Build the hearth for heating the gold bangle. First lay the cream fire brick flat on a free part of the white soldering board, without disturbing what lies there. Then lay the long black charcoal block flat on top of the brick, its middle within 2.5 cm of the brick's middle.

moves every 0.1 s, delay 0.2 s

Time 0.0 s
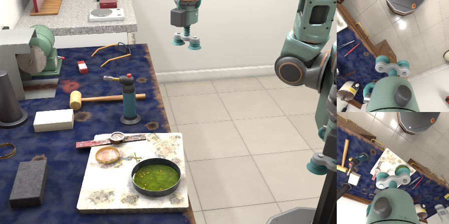C532 R509587468500600501580500440040e587523469 L563597360499600500581500441040e636542394

hold
R490505503500498500500e488503491 L500500500
R475513507501496501500e472507483
R460521510502493502500
R453525512503490503500
R451525514503489503500
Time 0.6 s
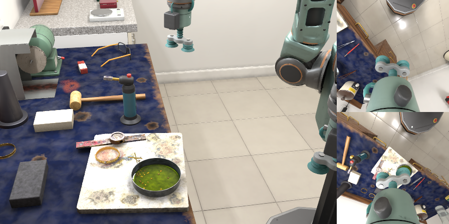C532 R502590470499600502582502443040e582525466 L563597360499600500581500441040e636542394

R452525514503489503500
R451525513503488504500
R451526513503488504500
R450526513503489504500
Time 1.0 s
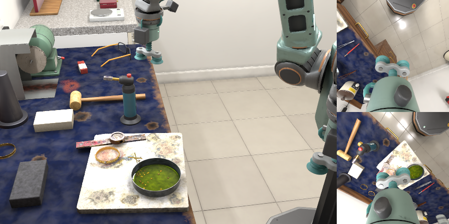C532 R482601475496600505590506457040e562530462 L563597361499600500581500441040e636542394

R450525514503489504500
R451525514502489504500
R451525514502488504500
R451525513503488504500
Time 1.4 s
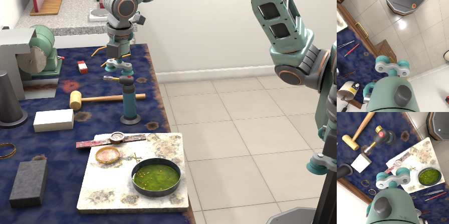C532 R459613482490599509596512475040e539541464 L563597360499600500581500441040e636542394

R451525513503489504500
R451526513503489504500
R451525513503488504500
R451526513502488504500
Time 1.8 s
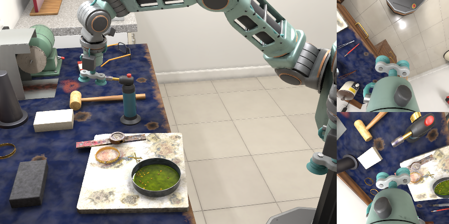C532 R442623487485598511598516489040e526551469 L563597360499600500581500441040e636542394

R450528513502488504500
R453530512502489504500
R456532511503489504500
R465532510502491504500
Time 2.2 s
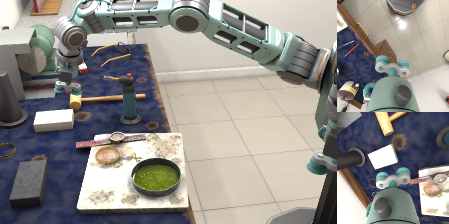C532 R419636493479597511598520509040e508574483 L563597361499600500581500441040e636542394

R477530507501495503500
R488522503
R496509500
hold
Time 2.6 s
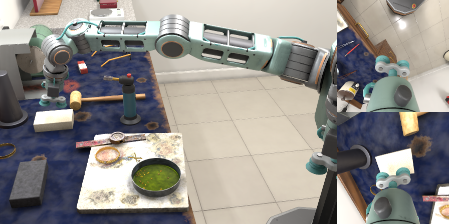C532 R409648496475596512596522518040e501593492 L563597361500600500581500441040e636542394

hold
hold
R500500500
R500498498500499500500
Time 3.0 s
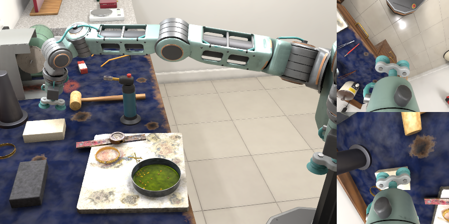C532 R409649496475596512596523518040e501593492 L563597361500600500581500441040e636542394

R498493491501494501500
R497489483503489502500
R496492478505486502500
R495498475505486501500
R495506478503490501500
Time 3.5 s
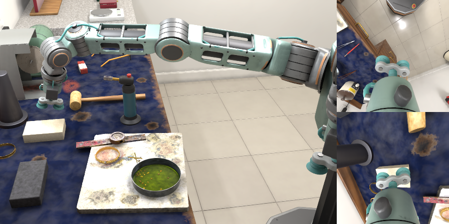C532 R408646493473596511594524525040e502592491 L563597361500600500581500441040e636542394

R496510482502494501500
R498507489
hold
hold
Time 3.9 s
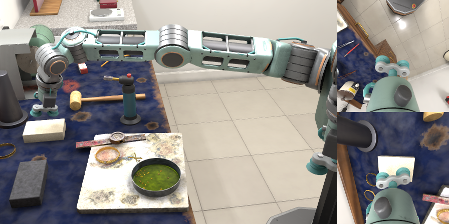C532 R406648484470595512588523541040e501596487 L563597361500600500581500441040e636542394

hold
R500510501
R500521502
R499528502
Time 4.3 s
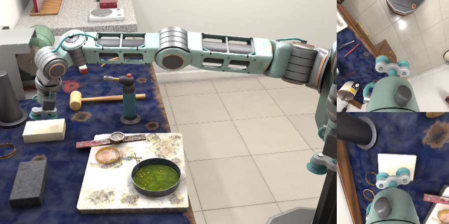C532 R406648483469594512588523541040e501597486 L563597361500600500581500441040e636542394

R498527502
R499521501
R499515500
hold
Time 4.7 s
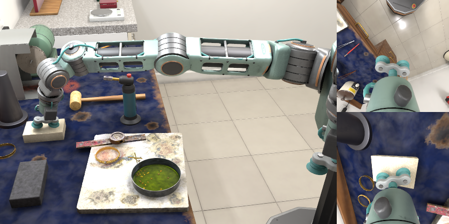C532 R406659484470594512588523541040e500603486 L563597360500600500581500441040e636542394

R499505499
hold
R499504500
R499504500500500500460
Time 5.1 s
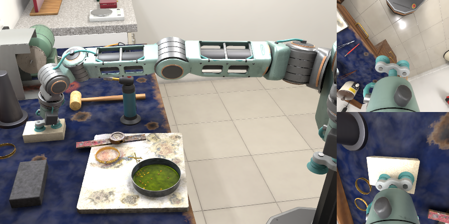C532 R406661484470595512588523541040e500604486 L563597361499600500581500441040e636542394

hold
R499503499
hold
hold
hold
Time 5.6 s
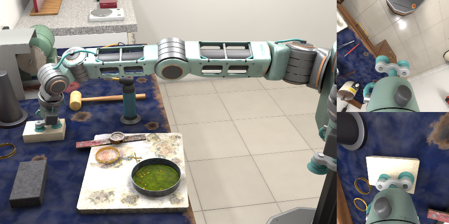C532 R406661484471595512588522541000e500605486 L563597360499600500581500441040e636542394

R496502500
R496499500
R496495500
R498482500
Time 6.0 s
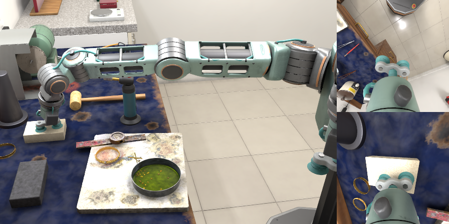C532 R406661483472595512589521542000e500605487 L563597360499600500581500441040e636542394

R501467500
R504456500
R506455500
R504471500501500502500
